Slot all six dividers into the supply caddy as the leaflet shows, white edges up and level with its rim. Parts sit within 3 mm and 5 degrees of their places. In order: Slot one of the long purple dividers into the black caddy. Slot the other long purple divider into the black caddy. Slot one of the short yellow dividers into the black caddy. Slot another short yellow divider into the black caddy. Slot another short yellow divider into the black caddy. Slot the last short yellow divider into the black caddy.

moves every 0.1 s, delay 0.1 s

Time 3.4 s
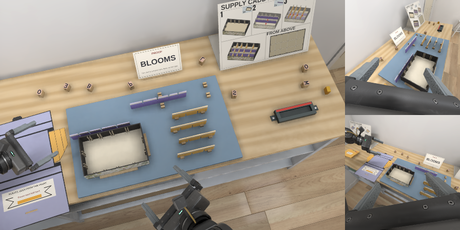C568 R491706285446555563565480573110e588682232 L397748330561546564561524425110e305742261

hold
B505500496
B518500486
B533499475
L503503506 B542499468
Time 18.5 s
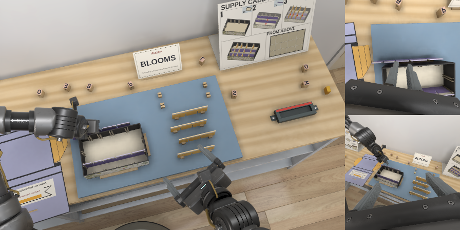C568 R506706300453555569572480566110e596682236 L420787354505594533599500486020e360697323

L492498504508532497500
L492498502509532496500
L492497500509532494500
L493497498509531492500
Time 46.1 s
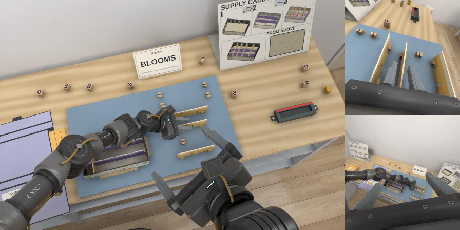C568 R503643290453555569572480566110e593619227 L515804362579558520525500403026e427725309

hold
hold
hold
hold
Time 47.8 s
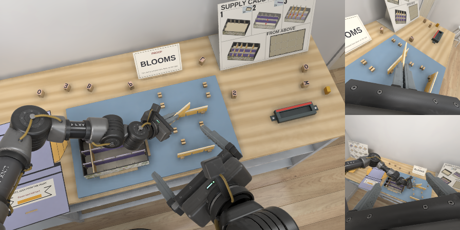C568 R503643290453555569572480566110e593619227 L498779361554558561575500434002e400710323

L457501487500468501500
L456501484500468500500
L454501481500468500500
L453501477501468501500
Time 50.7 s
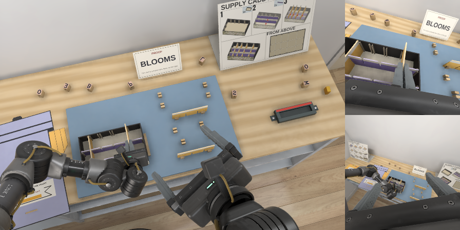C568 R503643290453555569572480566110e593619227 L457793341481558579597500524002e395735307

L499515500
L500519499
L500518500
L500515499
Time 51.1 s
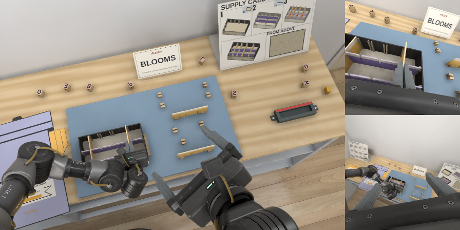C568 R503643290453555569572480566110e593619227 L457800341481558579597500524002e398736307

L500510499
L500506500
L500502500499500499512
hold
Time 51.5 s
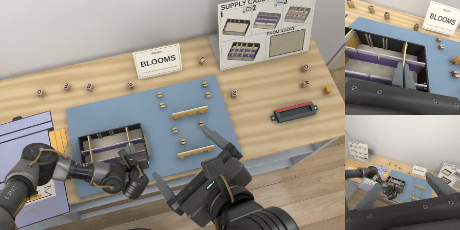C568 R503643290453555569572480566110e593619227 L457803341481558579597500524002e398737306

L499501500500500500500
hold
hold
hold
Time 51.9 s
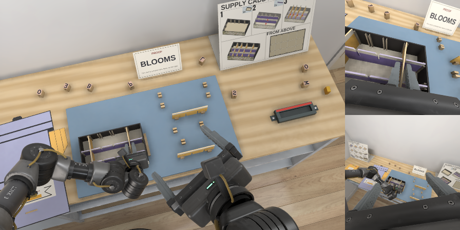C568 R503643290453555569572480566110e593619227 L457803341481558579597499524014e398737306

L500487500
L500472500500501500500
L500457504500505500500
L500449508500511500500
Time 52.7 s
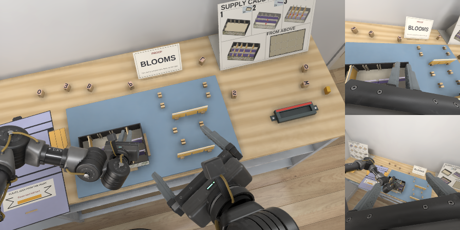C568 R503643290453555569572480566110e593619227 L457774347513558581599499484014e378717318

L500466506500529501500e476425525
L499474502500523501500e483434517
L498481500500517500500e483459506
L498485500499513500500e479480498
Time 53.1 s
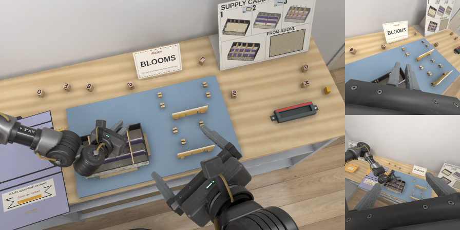C568 R503643290453555569572480566110e593619227 L457762348540557572588500452014e370692325

L497482499499515500500e469485493
L495475498500521500500e464478490
L492468494501527499500e457468486
L489463490501531499500e453463481
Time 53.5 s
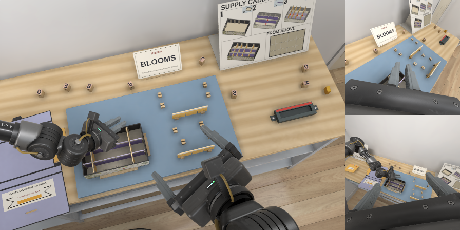C568 R503643290453555568572480566110e593619227 L455753347558558557570500429014e356683321

L487462487500531500500e455466478
L486466487500529500500e463472478
L488474490499522500500e475479483
L491483493499515500500e485485489
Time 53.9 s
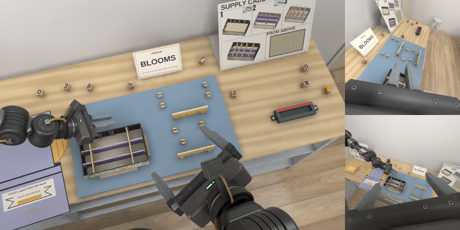C568 R502643290453555569572480566110e593619227 L450739342576557531538500407014e341671313

L495492497500508500500
hold
hold
hold
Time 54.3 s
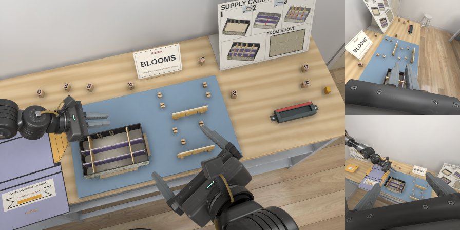C568 R503643290453555569572480566110e593619227 L449737341578557526531500405014e339669311

B500500501
B500500507
B502500518
L499500500 B504500532
L498500500 B505500545
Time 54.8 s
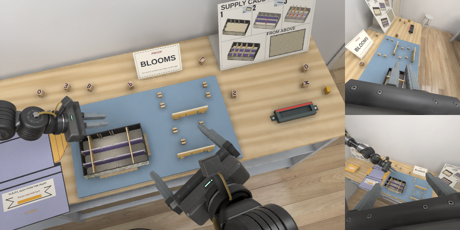C568 R500643292450555567570480568110e592619235 L444736341577557528534500406014e333669306

R497500502 B506500556
R497500501 B507500564
L498500500 B507501570
B508501575
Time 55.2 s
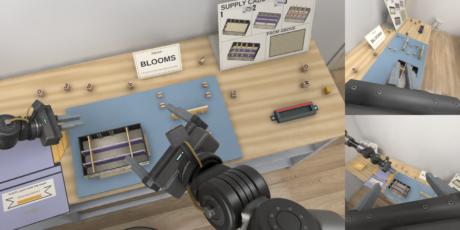C568 R483643302440555557557480580110e584619263 L420737340571557541550500413014e316669285

B508501576
B508501574
B508501571
B507501566
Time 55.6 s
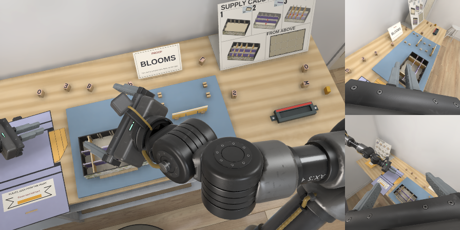C568 R461643309428555542538480590110e567619294 L390737333560557556568500427014e301669256

B506500557
B505500547
B504500536
L502499500 B502500523
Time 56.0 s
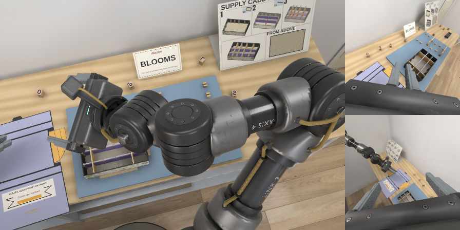C568 R443643311422556530523480595110e553619311 L370737323550557565579500439014e295669235

R502500500 L502499501 B501500509
R503500500 L503499501
hold
hold
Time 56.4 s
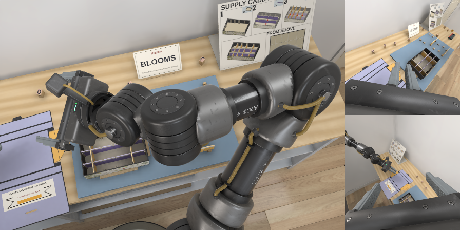C568 R441643312422555528520480596110e551619313 L367736321548557566581500441014e295669233

hold
hold
hold
R500504500e500504500 L500504500e500504500
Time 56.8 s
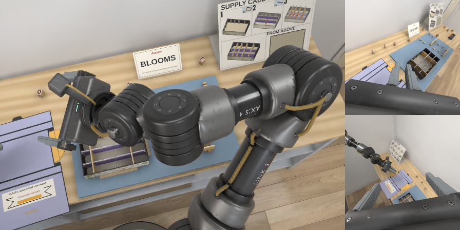C568 R441643312422555528520480596110e551619313 L367737321548557566581500441014e295669233

R501511500e500512500 L501511500e500512500
R501520500e500520500 L501519500e500520500
R500525500e500524501 L500525500e500524500
R499528500e500525502 L499529500e500526501
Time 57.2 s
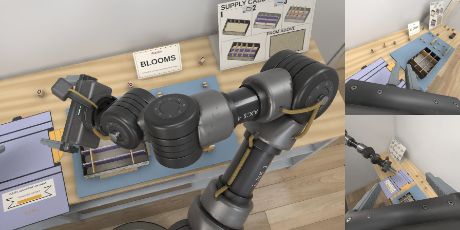C568 R441649311422555528520480596110e551627313 L367742322548557566581500441014e295676233

R499526500e500523501 L499526500e500525501
R500522500e500521500 L500522500e500522500
R501520500e500521500 L500520500e500521500
R501520500e500521500 L501520500e500521500
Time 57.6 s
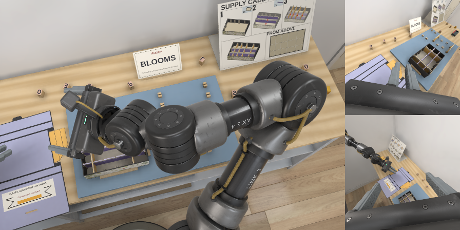C568 R441660312422555528520480596110e551636314 L367753322549557566581500441014e295686234

R500521500e500521500 L500520500e500521500
R500518500e500520499 L500518500e500519499
R500512500e500516498 L500512500e500514499
hold
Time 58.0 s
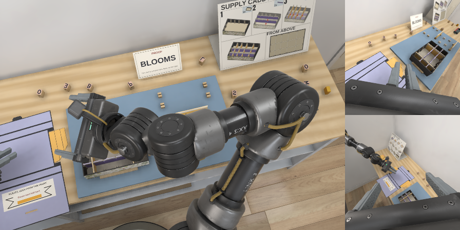C568 R441668312422555528520480596110e551644313 L367761322548557566581500441014e295694233

hold
hold
hold
hold
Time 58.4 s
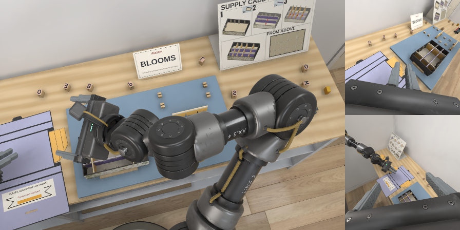C568 R441668312422555528520480596110e551644313 L367761322548557566581500441014e295694233

R506510502499498500460
R513521503499495500460
R523534506499492500460
R530543509498490500460 L501500500
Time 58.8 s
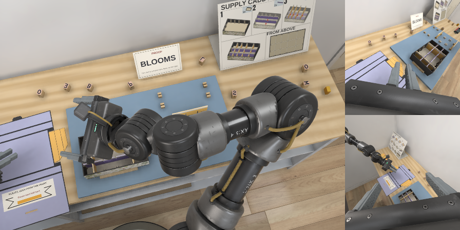C568 R444674312420556524516481597100e559654315 L367761321548557566581500441014e295694233

R533549510497489500460
R534552510497488499460
R535553509497489499462
R535553509497490499500e539547473
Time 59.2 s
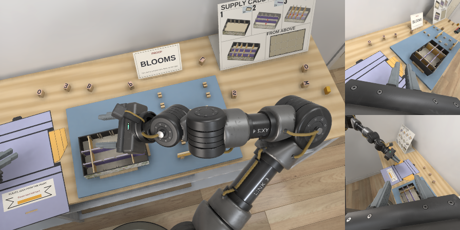C568 R458695317418557509500484599043e576678311 L367761322548557566581500441014e295694233

R535553510497491499500e534538470
R535552510498492499500e527530470
R536553511498492499500
R536552511498493499500
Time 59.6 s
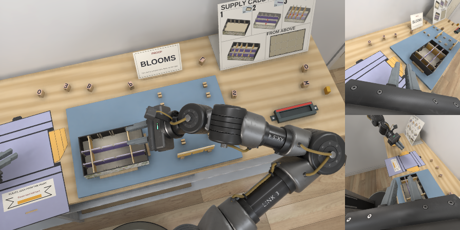C568 R473717320418558496487488598026e588692299 L367761321548557566581500441014e295694233

R536553511497494498500
R536552511498495498500
R536551511498496498500
R535550510498497499500
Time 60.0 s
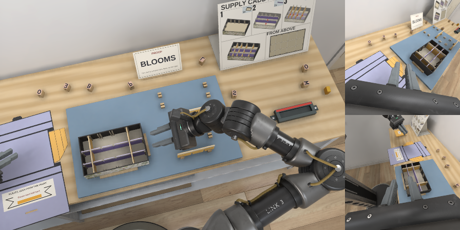C568 R488739325420559487479492597026e593698291 L367761321548557566581500441014e295694233

R529542509498498499500
R523533507499498499500
R517525506499499498500
R515522505
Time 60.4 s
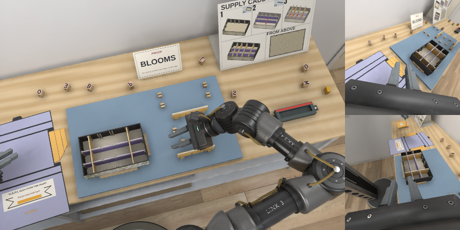C568 R500755328421559483475495597026e594700290 L367761322548557566581500441014e295694233

R519527506499500499500
R526536508499499499500
R532545510498500498500
R534550512
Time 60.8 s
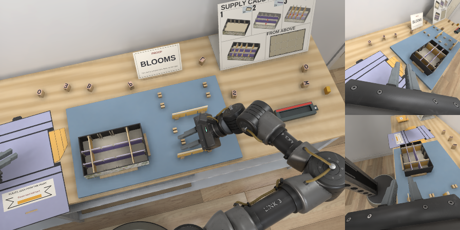C568 R509768331422560481474497597026e593702291 L367761321548557566581500441014e295694233

R529550510498501499500
R522547507
R513540504499500499500e490511516
R505530501e491506512
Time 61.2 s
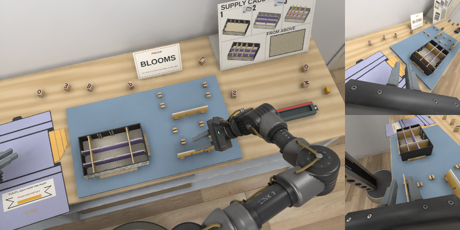C568 R520789335422560480475500597026e589707297 L367761322548557566581500441014e295694233

R501516501e495504506
hold
hold
hold
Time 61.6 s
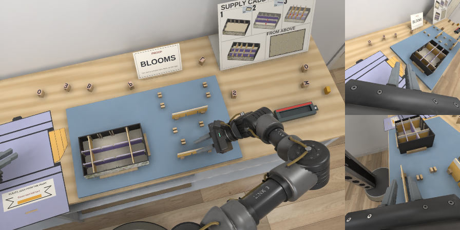C568 R521795335423560480475500597026e588708299 L367762322548557566581500441014e295694233

hold
hold
R499499500
R499499500
hold
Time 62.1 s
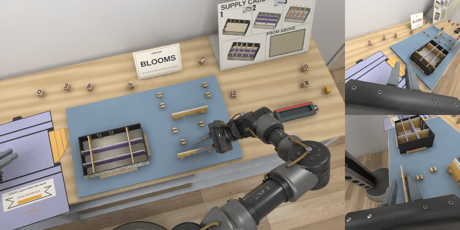C568 R521794335423560480475500597026e588708299 L367761321548557566581500441014e295694233

hold
R499511499
R499522499500501500500
R499525499
R500521500
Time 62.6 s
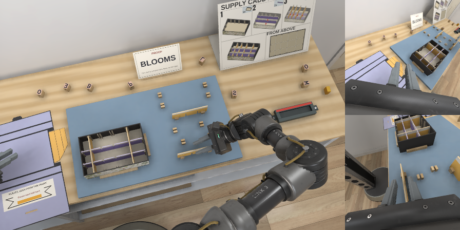C568 R520800335423560481476500597026e586712301 L367761321548557566581500441014e295694233

R500512500
R501504500
hold
R500500499500500499474
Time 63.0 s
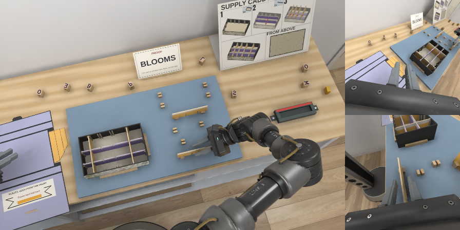C568 R520804335422560481476500597026e585713302 L367761322548557566581500441014e295694233

hold
hold
hold
hold
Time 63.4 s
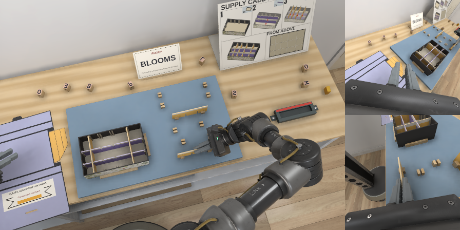C568 R520804335423561481476500597002e585713302 L367761322548557566581500441014e295694233

hold
R500487500
R500473500
R500458500
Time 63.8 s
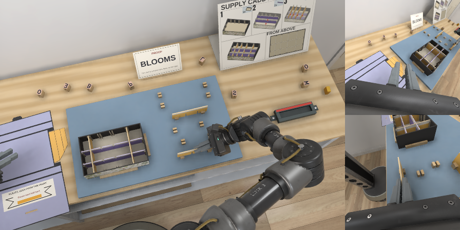C568 R521799335423561481476500597002e587710300 L367762322548557566581500441014e295694233

R497449500500501501500
R489453501500504501500
R478464502500508500500
R462481505500515500500
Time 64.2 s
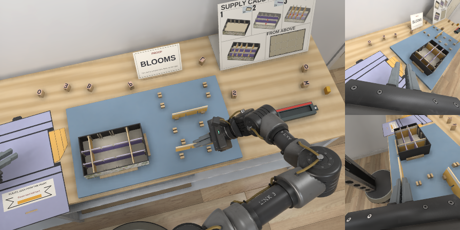C568 R516781336422561486482500598002e592704293 L367761321548557566581500441014e295694233

R450494507500522500500
R441499508500527501500
R437499508501530501500
R435499508501532501500e481514528
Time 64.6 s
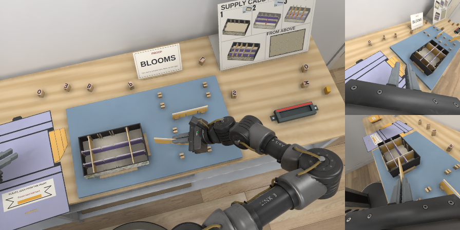C568 R493780339422561514517500599002e591706295 L367761321548557566581500441014e295694233

R437499507500533501500
R442499506500533501500
R446501503500533500500
R448501501500534500500
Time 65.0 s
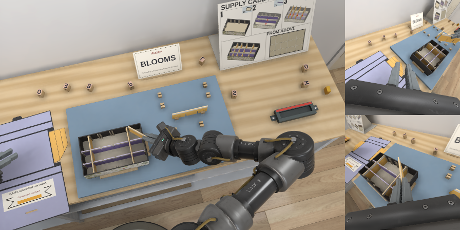C568 R468779342436561547560500580002e575717312 L367761322548557566581500441014e295694233

R452500498500533500500e418535553
R463500495500526500500e416506552
R476500496501517499500e428488541
R484500497501513499500e443493525
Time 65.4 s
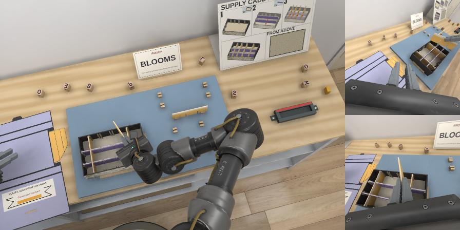C568 R452779340457560567585501553002e544722332 L367762322548557566581500441014e295694233

R487502497500513499500e453509514
R485501497500514500500e456516507
R481507495500515499500
R478511494501517499500
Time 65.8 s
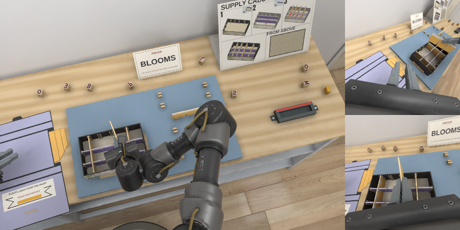C568 R446780339472561574594500535002e525728336 L367761322548557566581500441014e295694233

R484518493500513500500
R492521496500506500500
R499516499
R501507500
